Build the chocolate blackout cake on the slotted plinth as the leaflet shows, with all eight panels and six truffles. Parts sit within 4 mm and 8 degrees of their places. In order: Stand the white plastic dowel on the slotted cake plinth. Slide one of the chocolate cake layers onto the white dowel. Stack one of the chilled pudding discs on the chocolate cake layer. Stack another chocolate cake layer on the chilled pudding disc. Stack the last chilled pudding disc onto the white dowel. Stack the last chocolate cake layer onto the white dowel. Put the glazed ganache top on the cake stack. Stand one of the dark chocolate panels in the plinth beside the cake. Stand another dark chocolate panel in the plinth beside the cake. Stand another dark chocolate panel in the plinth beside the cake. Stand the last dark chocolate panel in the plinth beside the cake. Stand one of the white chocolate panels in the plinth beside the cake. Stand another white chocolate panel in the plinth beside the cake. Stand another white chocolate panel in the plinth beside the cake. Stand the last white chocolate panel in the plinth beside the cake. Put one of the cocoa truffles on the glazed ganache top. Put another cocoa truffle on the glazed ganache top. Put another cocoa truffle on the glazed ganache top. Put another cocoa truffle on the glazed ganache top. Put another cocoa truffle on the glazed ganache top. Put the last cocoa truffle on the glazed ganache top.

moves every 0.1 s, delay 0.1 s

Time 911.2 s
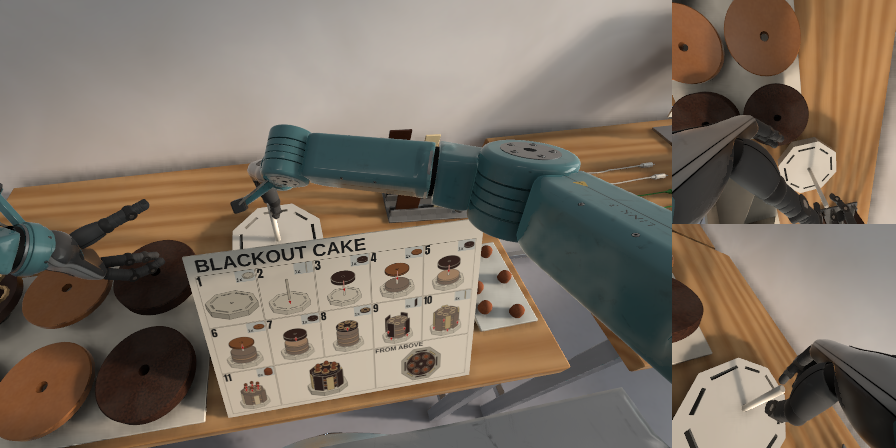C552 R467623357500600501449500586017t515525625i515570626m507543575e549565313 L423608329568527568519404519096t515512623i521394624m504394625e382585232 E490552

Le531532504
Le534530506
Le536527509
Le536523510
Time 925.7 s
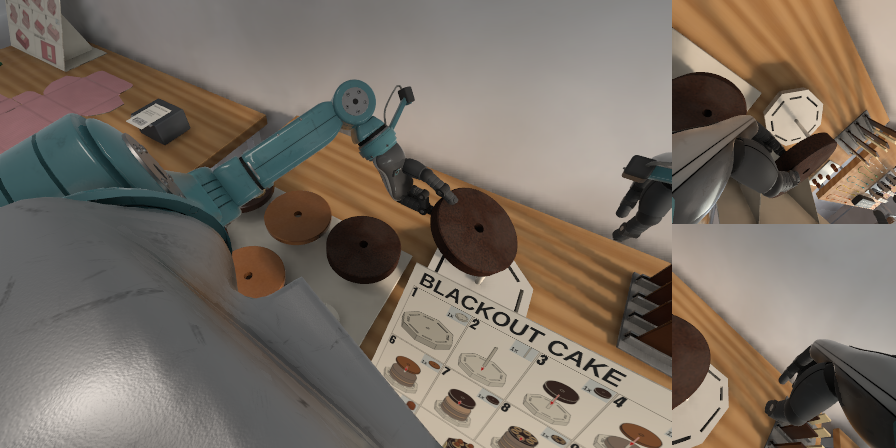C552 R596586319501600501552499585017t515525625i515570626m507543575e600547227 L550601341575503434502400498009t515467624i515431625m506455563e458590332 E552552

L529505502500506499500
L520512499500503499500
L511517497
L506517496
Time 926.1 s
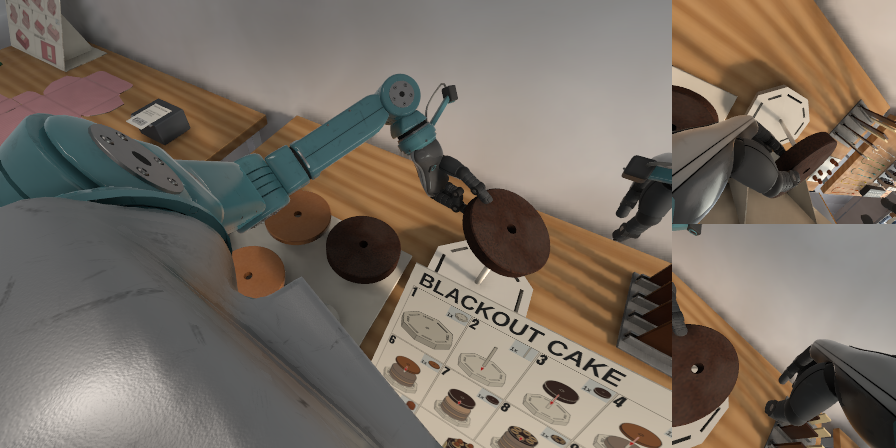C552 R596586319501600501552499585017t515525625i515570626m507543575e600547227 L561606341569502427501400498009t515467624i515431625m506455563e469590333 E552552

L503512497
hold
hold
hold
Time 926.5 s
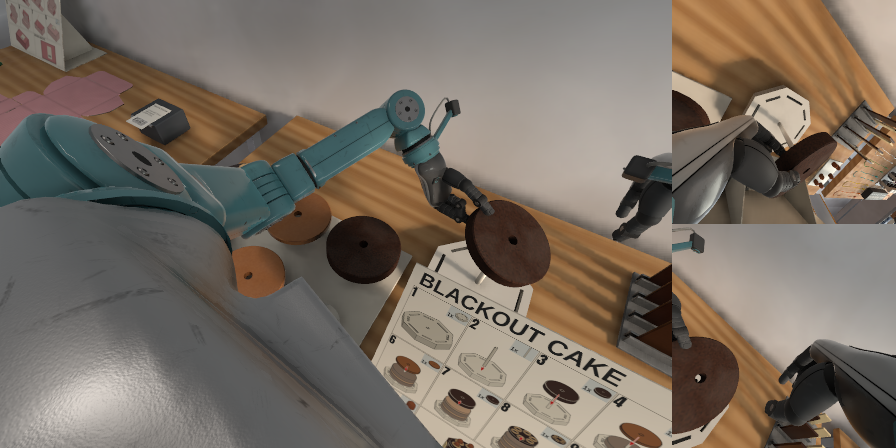C552 R596586319501600501552499585017t515525625i515570626m507543575e600547227 L562609340569502428501400498009t515467624i515431625m506455563e469591332 E552552

L500503500499500500500
L501507499498500499500
L501509499
L500509499498500498500
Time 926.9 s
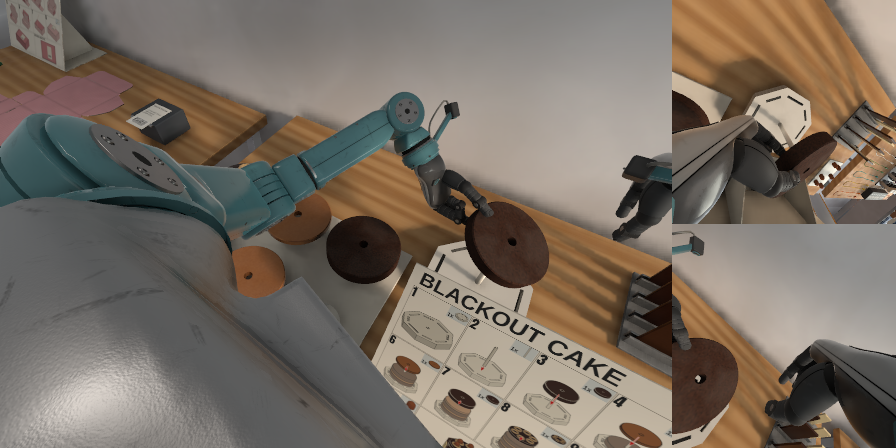C552 R596586319501600501552499585017t515525625i515570626m507543575e600547227 L562611340569501428501400499009t515467624i515431625m506455563e470591331 E552552

L499510500496500497500
L498510501494500495500
L498511502493500493500
L498513502493500493500
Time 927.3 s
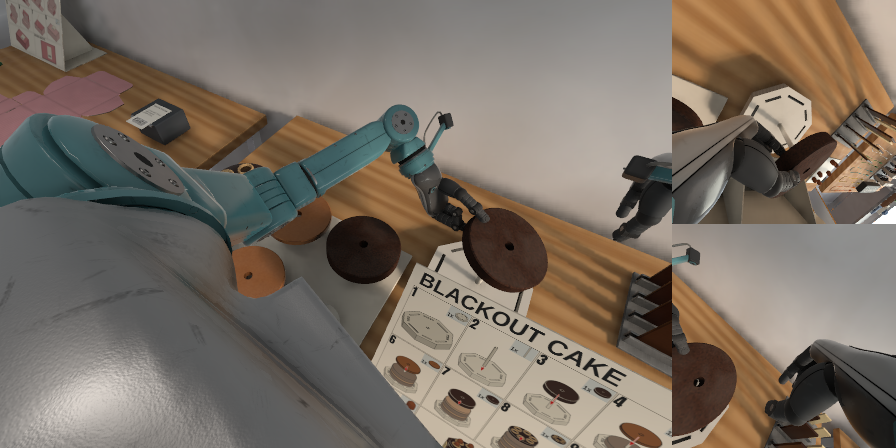C552 R596586319501600501552499585017t515525625i515570626m507543575e600547227 L561615341569491428494400507009t515467624i515431625m506455563e470593329 E552552

L499513501493500493500
L499513501493499494500
L499513501495500495500
L499514501497500497500
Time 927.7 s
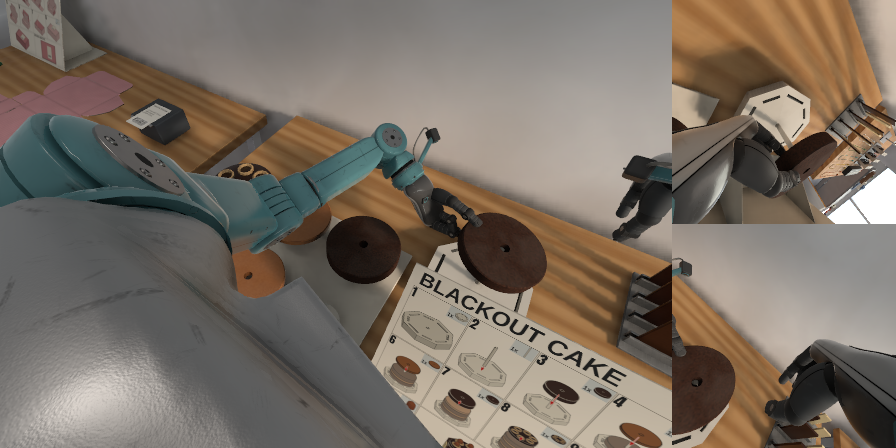C552 R596586319501600501552499585017t515525625i515570626m507543575e600547227 L561620341568480430486402515009t515467624i515431625m506455563e473594328 E552552

L499516501498500498500
L499519500
L500519500
L500519501
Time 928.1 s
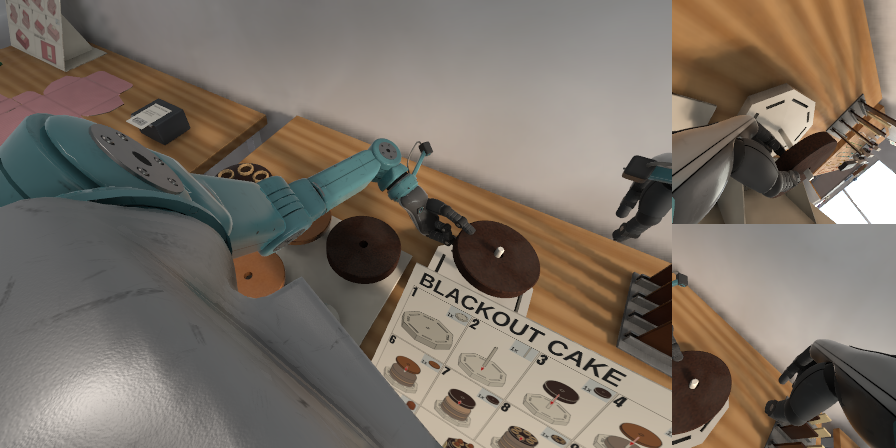C552 R596586319501600501552499585017t515525625i515570626m507543575e600547227 L561628342567476430484403518009t515467624i515431625m506455563e477594327 E552552

L499519500501500501500
L499518500502500502500
L500512500504500503500
L500507500506500505500
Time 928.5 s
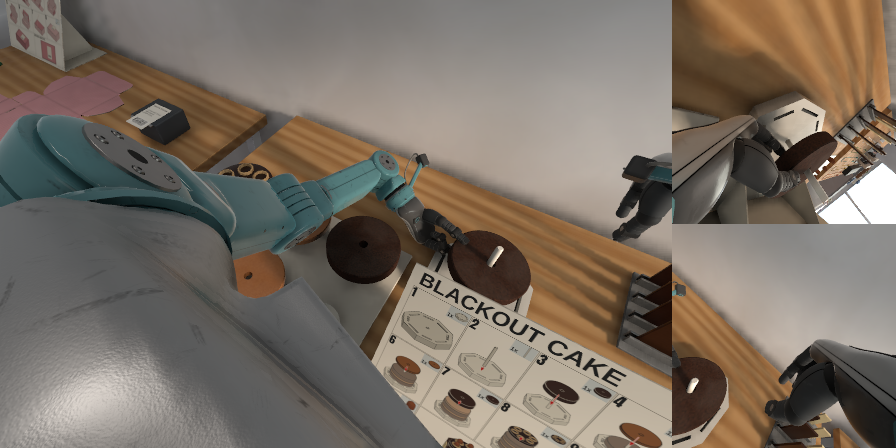C552 R596586319501600501552499585017t515525625i515570626m507543575e600547227 L560635342568479429486402516009t515467624i515431625m506455563e481593327 E552552

L500504500508500508500
L500502499509500509500
L501501499509499509500
L501502498509500509500
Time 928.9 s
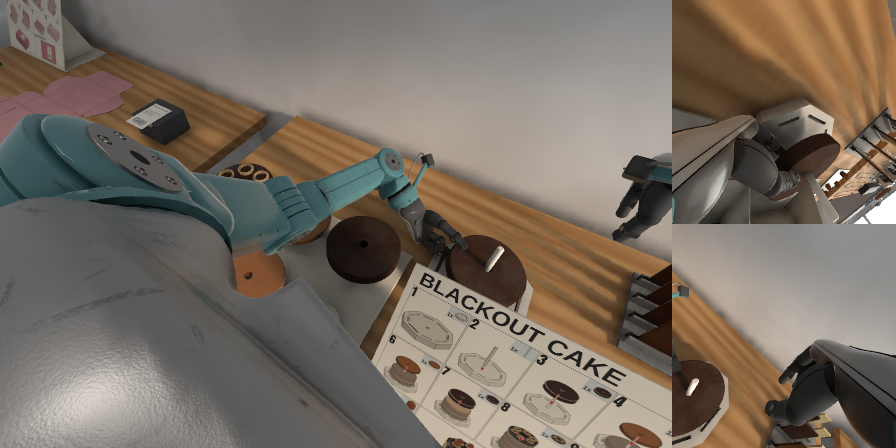C552 R596586319501600501552499585017t515525625i515570626m507543575e600547227 L561637341569495428497400504008t515467624i515431625m506455563e476594327 E552552

L502502499509500509500
L502502499509500509500
L501501499509500508500
L501501498507500506500
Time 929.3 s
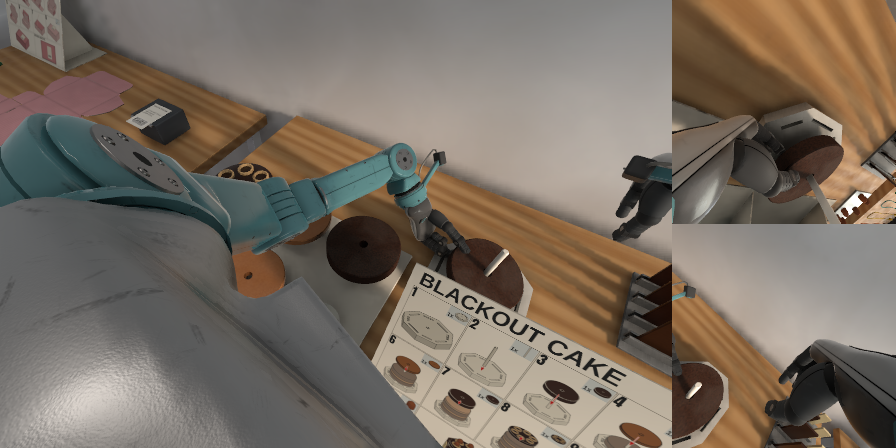C552 R596586319501600501552499585017t515525625i515570626m507543575e600547227 L562639341568514428510401490008t515466623i515432625m506455563e474594328 E552552

L501501499504500504500
hold
hold
hold
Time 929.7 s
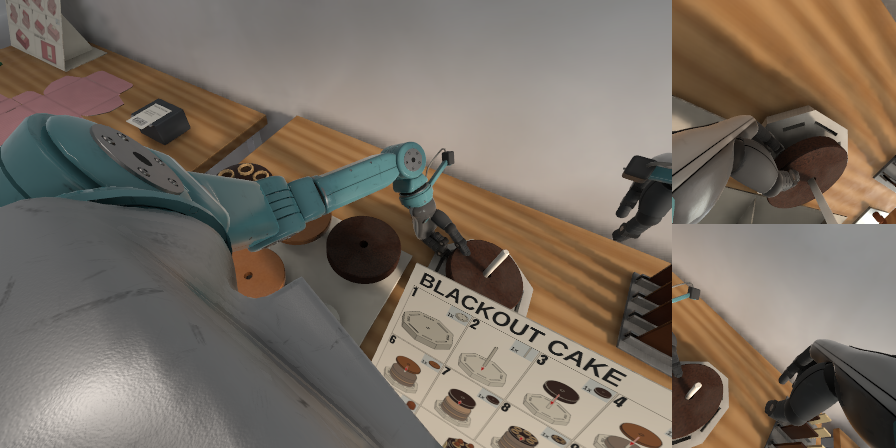C552 R596586319501600501552499585017t515525625i515570626m507543575e600547227 L562640341568521429515402485007t515466623i515432625m506455563e474594328 E552552

hold
hold
L500499499
hold
L501500499
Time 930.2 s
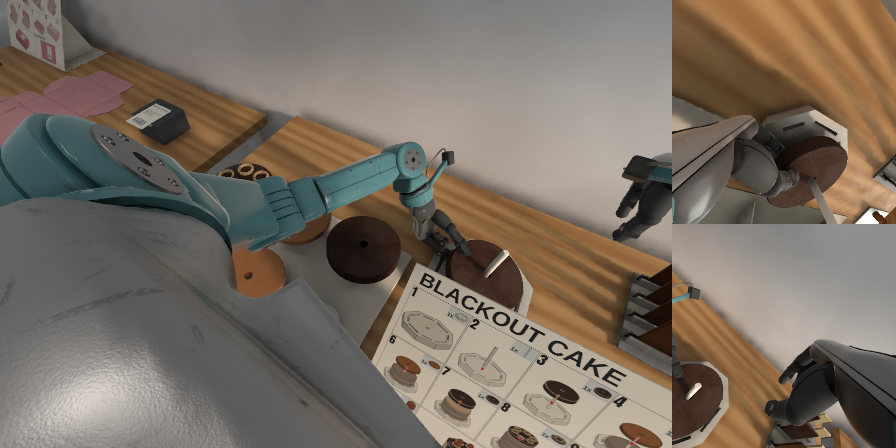C552 R596586319501600501552499585017t515525625i515570626m507543575e600547227 L562639340568521429515402485007t515466623i515432625m506455563e474594328 E552552

L501500499
hold
Lt501495499i501507499
L502500498503500503500t500498500i500502500
L503499497506500506500t500501500i500499500
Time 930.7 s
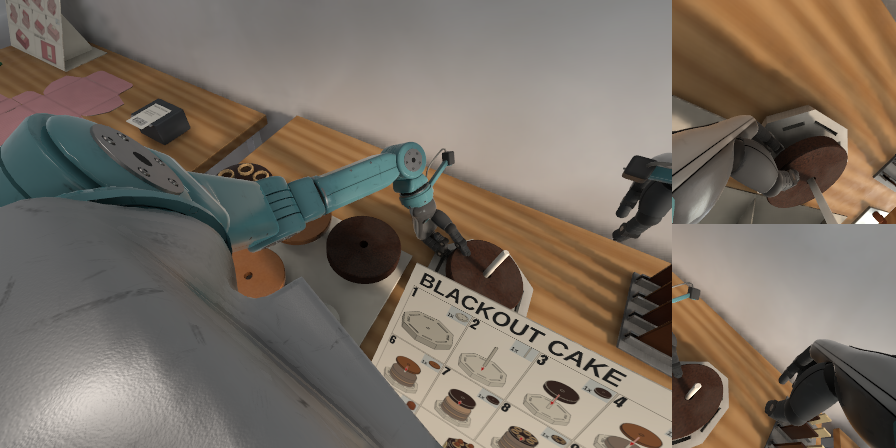C552 R596586319501600501552499585017t515525625i515570626m507543575e600547227 L562640340567523430516403484008t515466623i515431626m506455563e474594328 E552552

L504499496509500509500t500502500i500499500
L505499496511500510500t500503500i500499500
L504499496510500509500t500503500i500499500
L503499497507500507500t500508500i500496499m500501502
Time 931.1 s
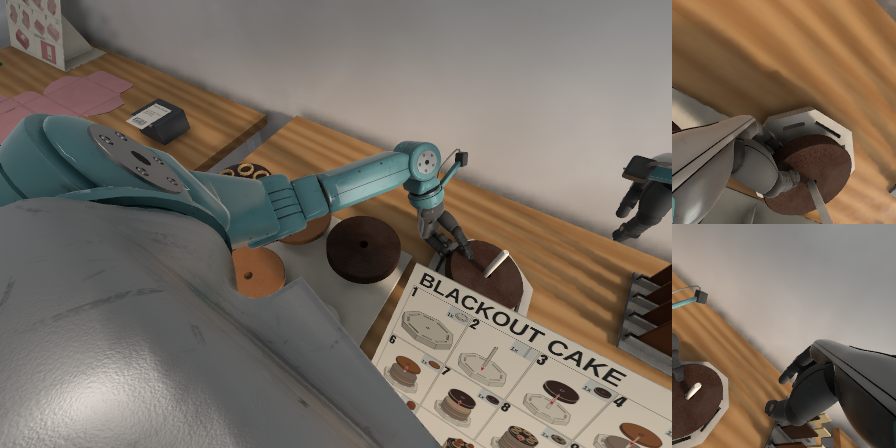C552 R596586319501600501552499585017t515525625i515570626m507543575e600547227 L563640339564539434527408472011t515468624i515428626m506455563e475593329 E552552

L502499498504500504500t500513500i501492499m500501505
L501499500t500512501i501492499m500502507
L497500503t500509501i501494500m500501507
L494500506m500500506
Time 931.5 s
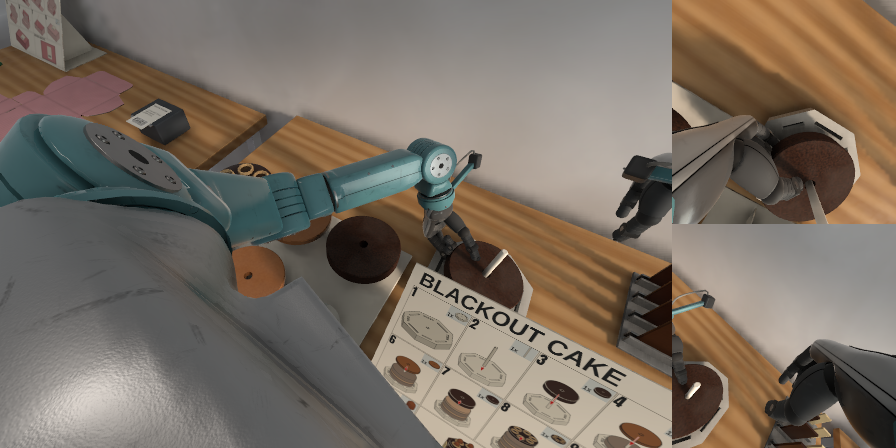C552 R596586319501600501552499585017t515525625i515570626m507543575e600547227 L564640339562545436532411468027t515480624i515419625m506457568e476592329 E552552

L492500508m500500504
L492500508i500502500m500500503
L492500508i500503500
L493500508i499504500
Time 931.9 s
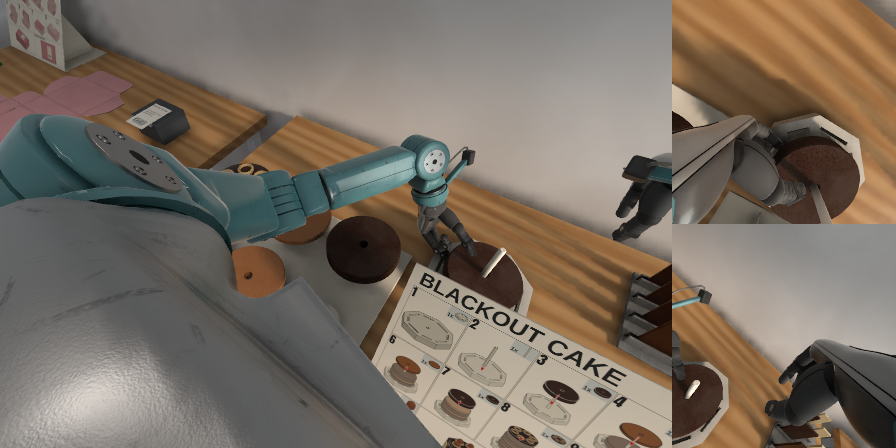C552 R596586319501600501552499585017t515525625i515570626m507543575e600547227 L560640342562545436532411468031t515483625i516417625m506457574e473592330 E552552

L493500507
L494500506i500504500
L495500504i500503500
L498500502i500503500
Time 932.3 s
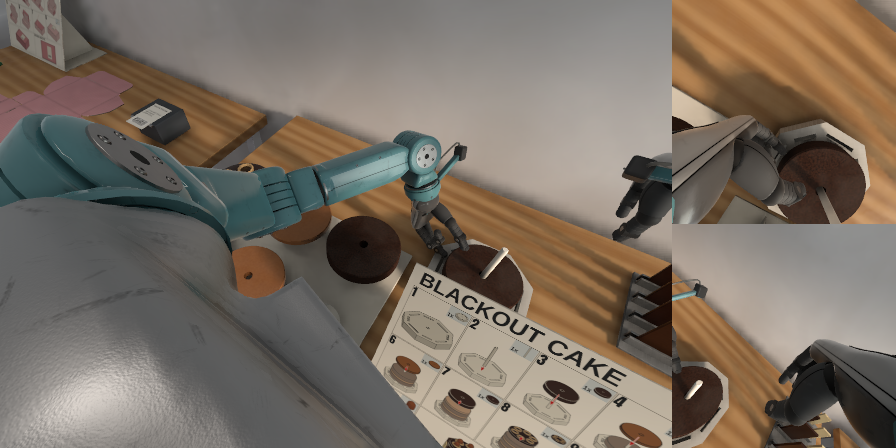C552 R596586319501600501552499585017t515525625i515570626m507543575e600547227 L558640345562545436532411468029t515483625i515421625m506457574e472591331 E552552

hold
hold
L494490507t500498500i500503500
L487480513t500495500i500508500
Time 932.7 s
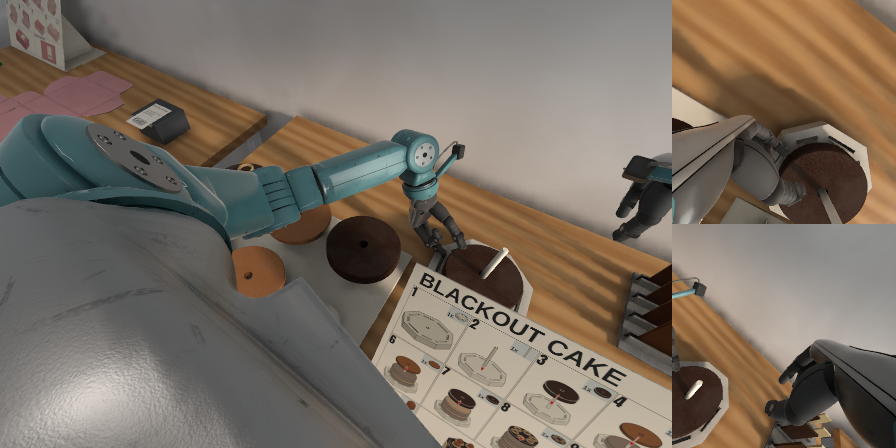C552 R596586319501600501552499585017t515525625i515570626m507543575e600547227 L557640345562545436532411468028t515483625i515423625m506457574e471591332 E552552

L480473517i500505500e482488514
L475473515t500495500i500505500
L468476508t500495500i500505500
L461483499t500495500
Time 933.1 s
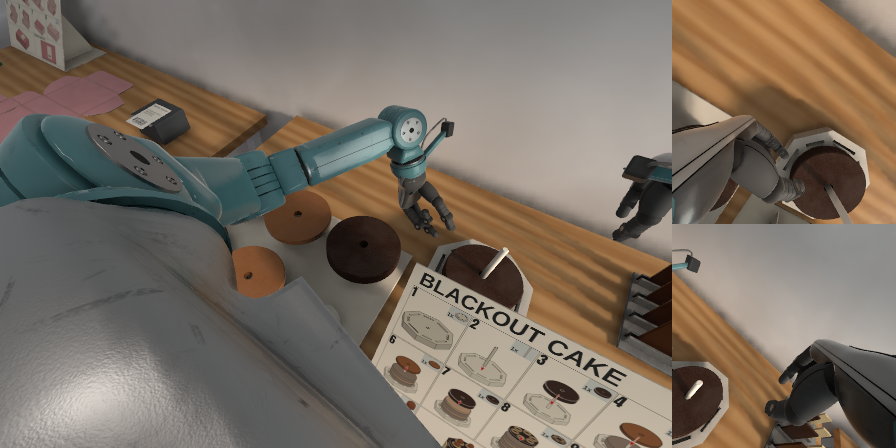C552 R596586319501600501552499585017t515525625i515570626m507543575e600547227 L548629351562546436532411467020t515478625i515429625m506457574e461586336 E552552

L453487493499499500500t500497499
L447489490499497500500t500490498i501510498m500500498
L444490488499496500500t500499500i500501500m500499500
L444491487499495499500i500499500
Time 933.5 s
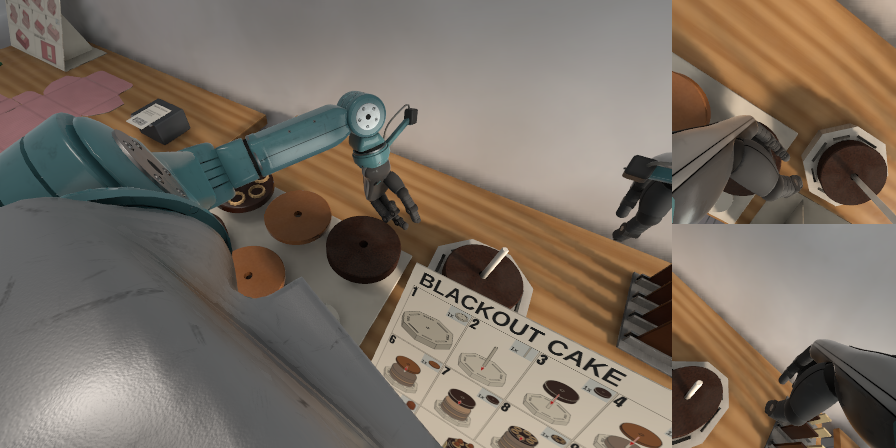C552 R596586319501600501552499585017t515525625i515570626m507543575e600547227 L528623348564546438533411469009t515471624i516437625m506457573e438582334 E552552

L444492486499494499500m500500501e442482478
L444494486499493500500e448492466
L444497486499491500500e453498456
L443499487499490499500
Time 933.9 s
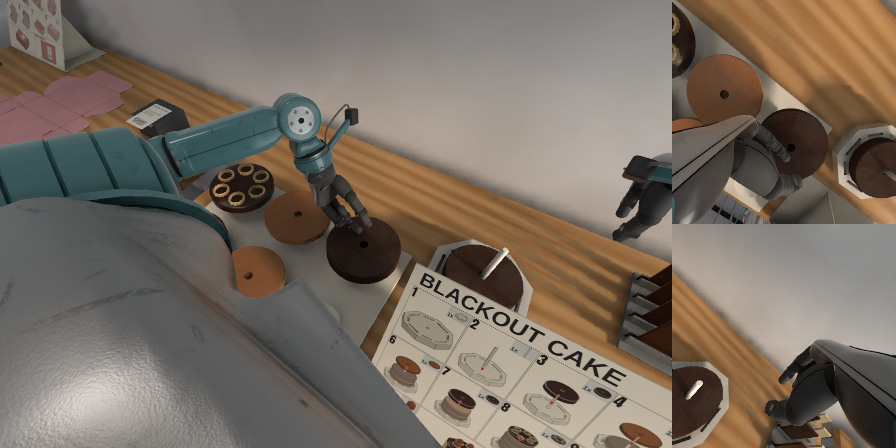C552 R596586319501600501552499585017t515525625i515570626m507543575e600547227 L505620343570545445535411472013t515473624i515434625m506457574e415577321 E552552

L442500487499488499500
L442501486499487500500
L441503485499485500500
L442506486499484499500e486504430
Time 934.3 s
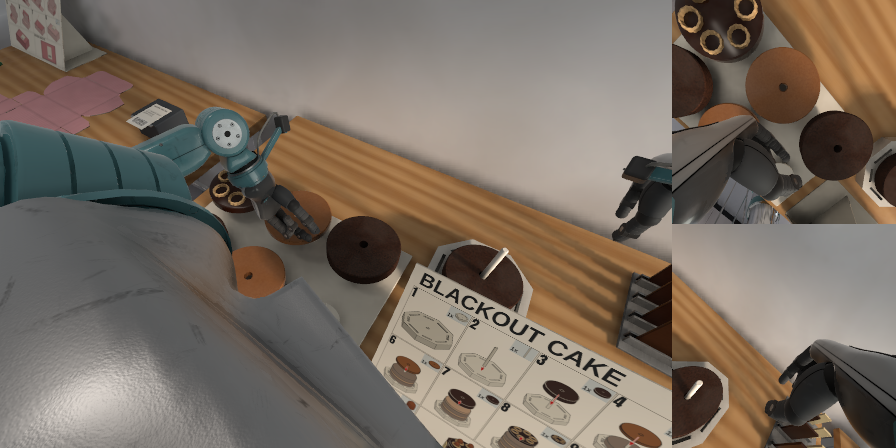C552 R596586319501600501552499585017t515525625i515570626m507543575e600547227 L481620338580544458538410479013t515473624i515434625m506457574e401576295 E552552

L442510486499483499500e501515427
L444513485499482499500e510516431
L445517484499480499500e516513437
L446520484499479499500e520510445
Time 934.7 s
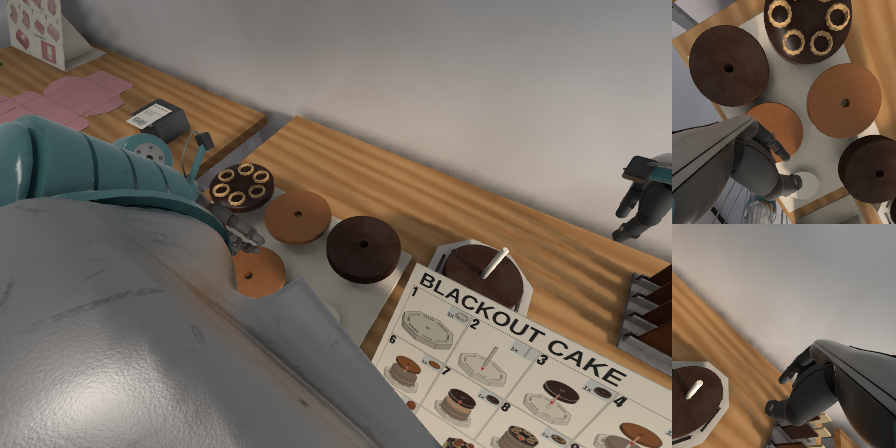C552 R596586319501600501552499585017t515525625i515570626m507543575e600547227 L457623333588542480541409490013t515473624i515434625m506457574e403581267 E552552

L448523484499478499500e519505453
L451524485500477499500
L460522487500479499500
L471520490500483499500
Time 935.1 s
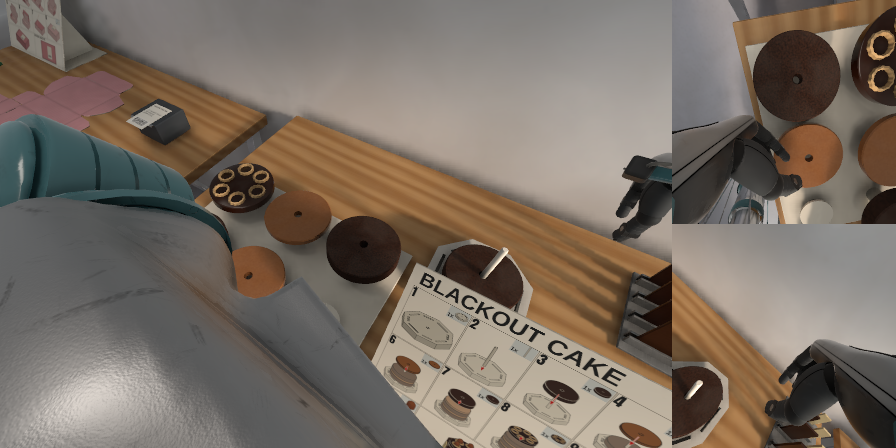C552 R596586319501600501552499585017t515525625i515570626m507543575e600547227 L436632327591540509540408504013t515473624i515434625m506457574e410582250 E552552

L485521495500489500500
L496523499500494500500
L505524501
L510522502e504507504
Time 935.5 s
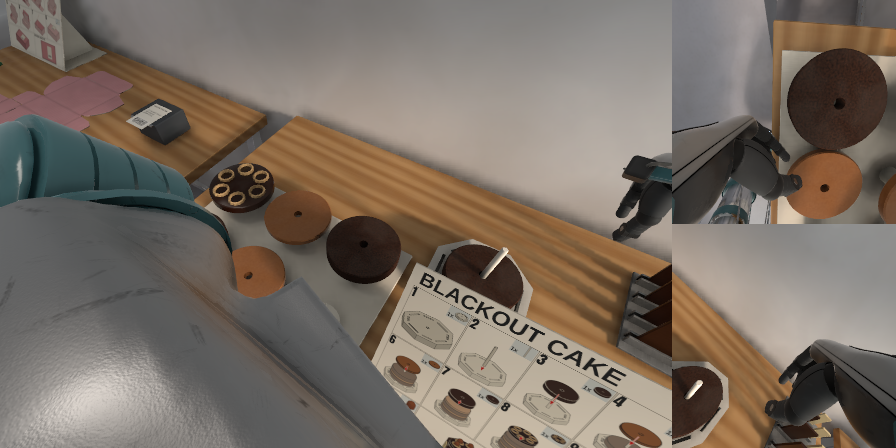C552 R596586319501600501552499585017t515525625i515570626m507543575e600547227 L430641326589539522538408509013t515473624i515434625m506457574e414585248 E552552

L508514502e500502503
hold
hold
hold
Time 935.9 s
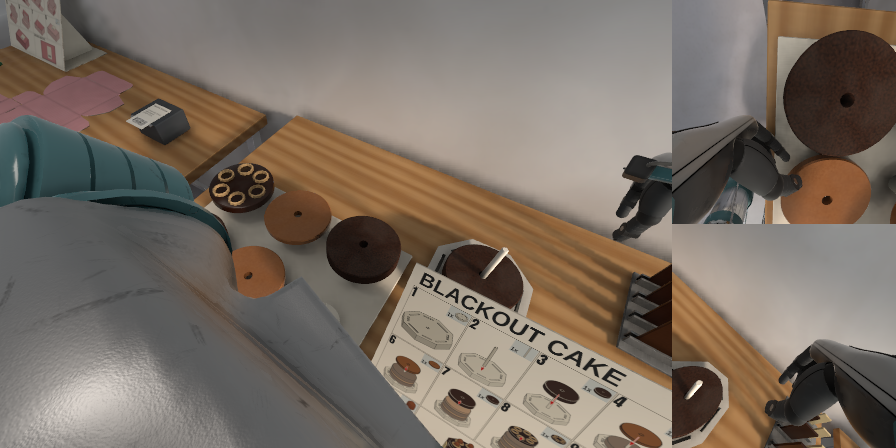C552 R596586319501600501552499585017t515525625i515570626m507543575e600547227 L433646327589539522538408509013t515473624i515434625m506457574e414586248 E552552

L507502502
L515505503
L518504504
L517502504
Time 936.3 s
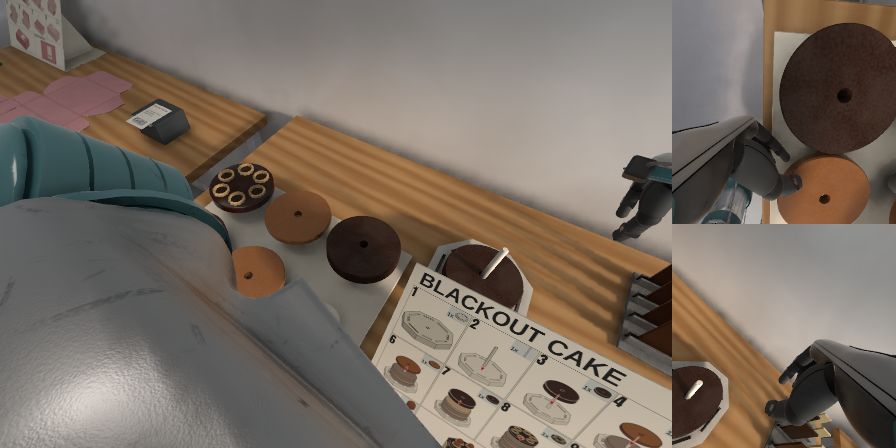C552 R596586319501600501552499585017t515525625i515570626m507543575e600547227 L437647327589539522538408509013t515473624i515434625m506457574e416588249 E552552

L515501504
L514500504
L509500502
hold
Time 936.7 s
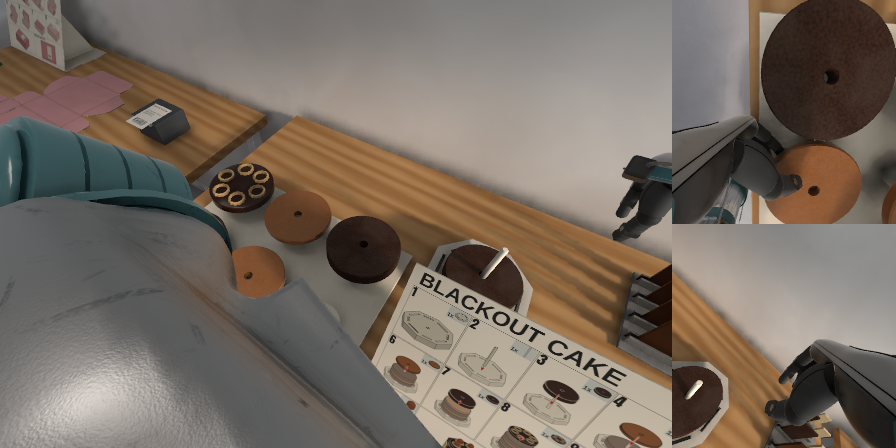C552 R596586319501600501552499585017t515525625i515570626m507543575e600547227 L443648329589539522538408509013t515473624i515434625m506457574e417589249 E552552

L501500500
hold
Lt500496500i500502500
L499500500501500498500t500494500i500504500
L498500500501500495500
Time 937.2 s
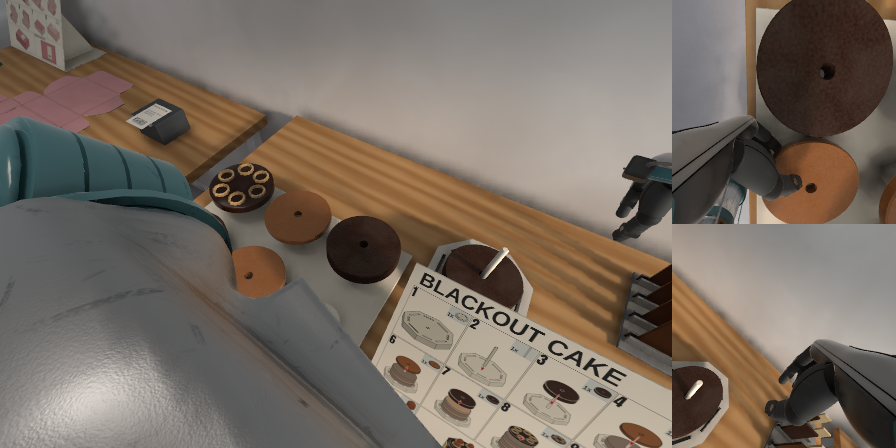C552 R596586319501600501552499585017t515525625i515570626m507543575e600547227 L443648329589539522538408509011t515472625i516434625m506457574e417589249 E552552

L498500500501500494500t500495500i500504500
L498500500502500494500t500495500i499500500
L499500500502500494500t500495500
L499500499501500493500t500495500
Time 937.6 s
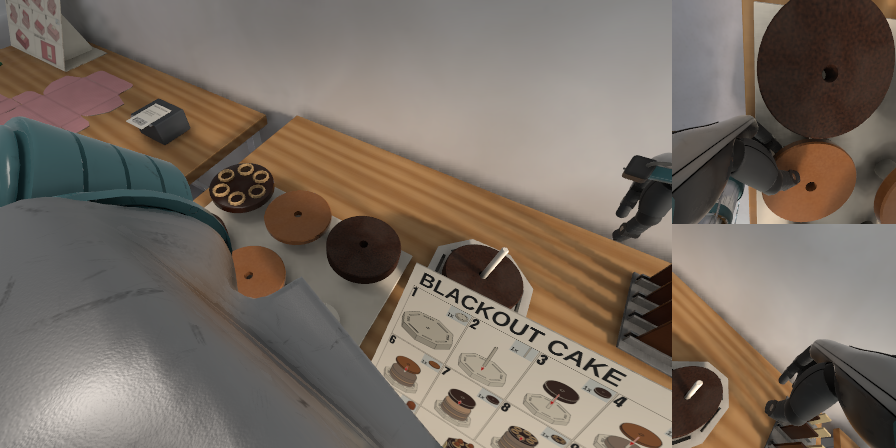C552 R596586319501600501552499585017t515525625i515570626m507543575e600547227 L442647329592531523530405507004t515465625i515436626m506457574e418590250 E552552

L498499499501500493500t499495500
L498500500502500494500t499495500i500501500
L498500500502500495500t500495500
L498500499501500495500t501497499i501506499
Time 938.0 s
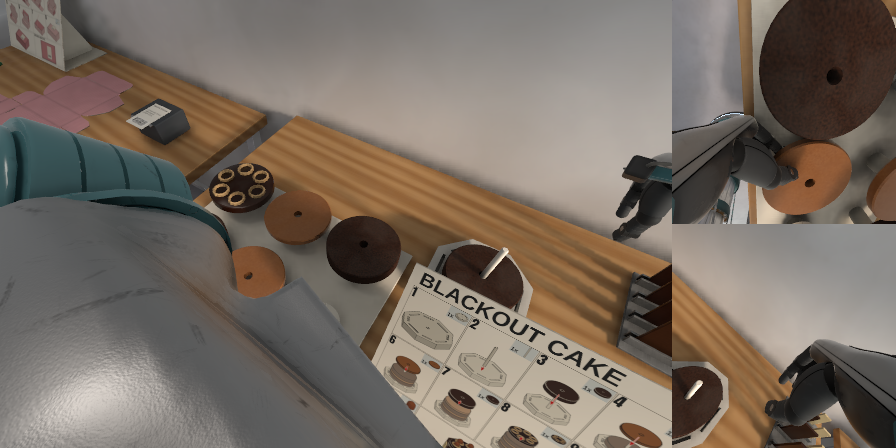C552 R596586319501600501552499585017t515525625i515570626m507543575e600547227 L442647329595521523521402505000t515461625i515434626m506457574e418591250 E552552

Lt501494497i502510497m500500498
Lt501491496i502514496m500500497
Lm500500497
Lt501490496m500500497
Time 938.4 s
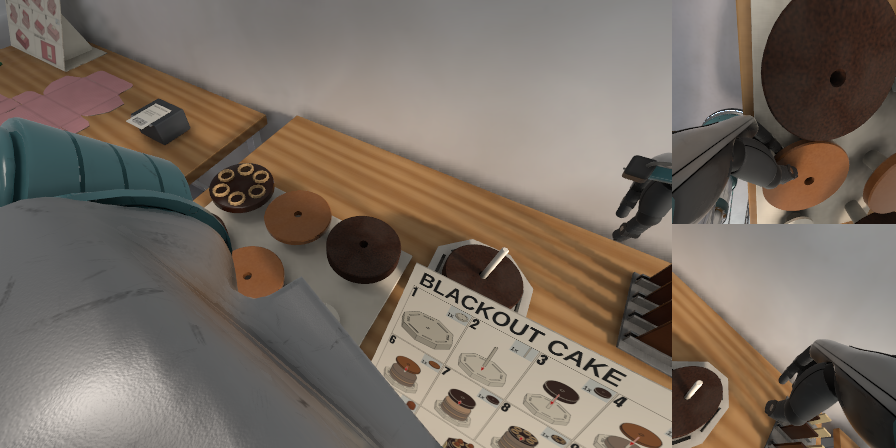C552 R596586319501600501552499585017t515525625i515570626m507543575e600547227 L442647329596518523517402505000t515460624i515437625m506457572e418591251 E552552

Lm500500497
Lm500500497
Lm500500497
hold
Lm500500497
hold
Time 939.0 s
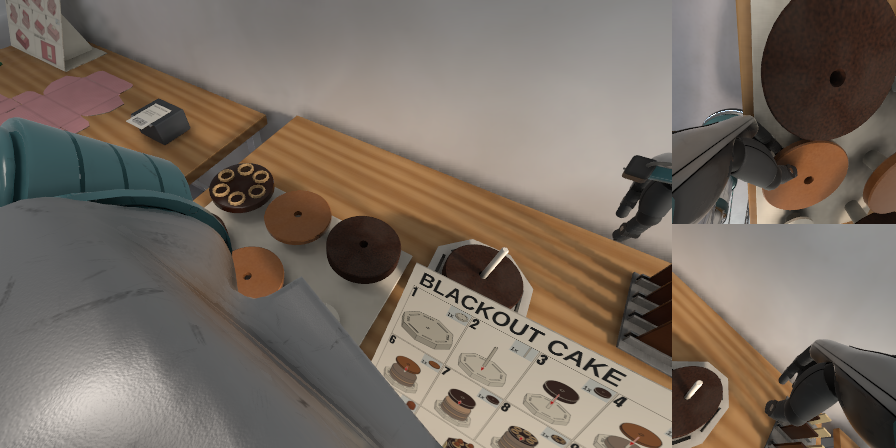C552 R596586319501600501552499585017t515525625i515570626m507543575e600547227 L442647329596518523517402505000t516459624i515437625m507456566e418591251 E552552

Lm500500497
hold
L500498500500500499500
L500491500501500497500t501492498i502509498m500499498
L499484500502500494500i501509498
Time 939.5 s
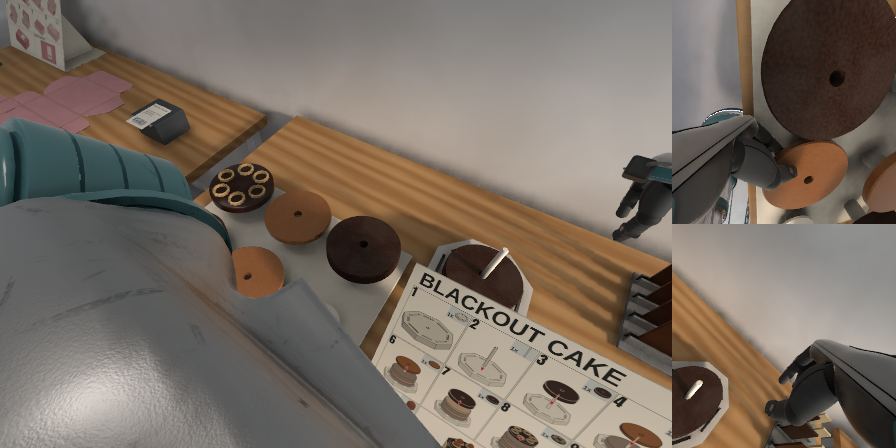C552 R596586319501600501552499585017t515525625i515570626m507543575e600547227 L442644329596515523515401504000t516459624i516437625m507456563e418591251 E552552

L498479500502500493500t500493498
L498478500502500492500i501508498
L499478500502500492500
L499478500502500492500
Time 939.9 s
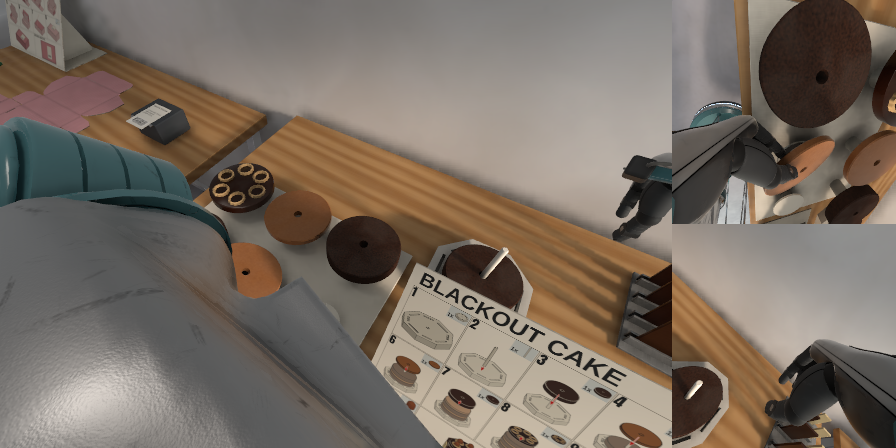C552 R596586319501600501552499585017t515525625i515570626m507543575e600547227 L441636329597505524505400501000t515460624i515437626m507455562e417589250 E552552

L499478500502500493500t501492497
L499481500502500493500
L500488500501500495500
hold
